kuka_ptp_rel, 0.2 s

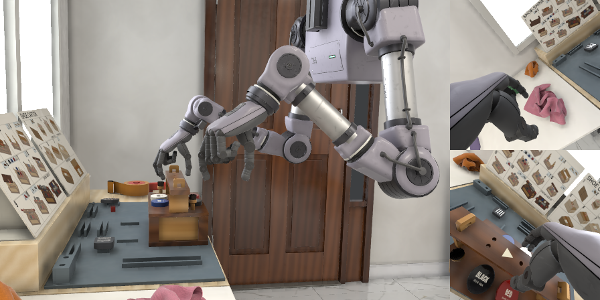R joints 0 5 118 4 -88 1, 440 -287 194, -12 -1 -99, 99 2 -12, 63, tips 16 8 124, 24 85 125, 5 85 125, -11 40 65, -27 38 59. L joints -8 15 142 11 -96 12, 380 301 294, 0 0 -100, -100 0 0, 38, tips 15 -10 124, 24 -82 125, 5 -44 74, -11 -40 66, -27 -38 59. Torso joints 584. Base. Camera 522 1129 438, -16 -98 -12, -99 16 2

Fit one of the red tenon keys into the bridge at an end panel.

R: PTP_REL {A1 -0.70, A2 9.71, A3 2.17, A4 8.09, A5 0.39, A6 4.95}
R: GRIP(62.3)
L: PTP_REL {A1 -0.09, A2 0.25, A3 0.04, A4 0.14, A5 0.07, A6 0.19}
L: GRIP(38.1)
